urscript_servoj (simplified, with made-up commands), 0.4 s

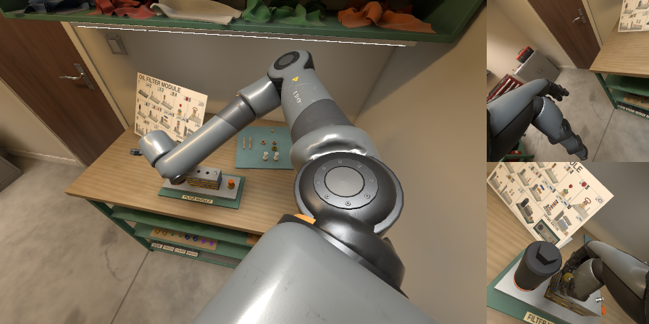R joints 79 68 -98 121 55 -90 140, 540 -245 117, 0 1 -100, 45 -89 0, 15, tips 17 30 123, 25 60 124, 6 63 124, -13 40 63. L joints 20 47 -7 128 39 -97 36, 542 273 254, 0 0 -100, -100 0 0, 96, tips 17 13 122, 29 -106 123, 6 -107 125, -18 -107 121. Torso joints 730. Base. Head -48 48. Camera 103 -58 623, 45 -50 -74, -74 -67 0
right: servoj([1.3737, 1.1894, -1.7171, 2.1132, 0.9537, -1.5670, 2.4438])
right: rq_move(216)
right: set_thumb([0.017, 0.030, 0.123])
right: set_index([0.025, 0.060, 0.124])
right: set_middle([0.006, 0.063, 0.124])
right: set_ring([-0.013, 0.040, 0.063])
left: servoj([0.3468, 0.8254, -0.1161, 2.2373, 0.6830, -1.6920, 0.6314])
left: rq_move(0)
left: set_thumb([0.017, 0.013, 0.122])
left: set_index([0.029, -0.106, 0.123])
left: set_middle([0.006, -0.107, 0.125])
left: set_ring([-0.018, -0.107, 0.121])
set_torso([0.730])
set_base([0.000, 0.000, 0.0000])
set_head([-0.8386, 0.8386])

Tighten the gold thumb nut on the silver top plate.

right: servoj([1.3637, 1.0272, -1.6042, 1.8924, 1.3065, -1.8051, 2.8592])
right: rq_move(255)
right: set_thumb([0.019, 0.051, 0.116])
right: set_index([0.024, 0.051, 0.121])
right: set_middle([0.006, 0.050, 0.119])
right: set_ring([-0.013, 0.040, 0.059])
left: servoj([0.3423, 0.8246, -0.1161, 2.2427, 0.6806, -1.6909, 0.6333])
set_torso([0.732])
set_base([0.000, 0.000, 0.0001])
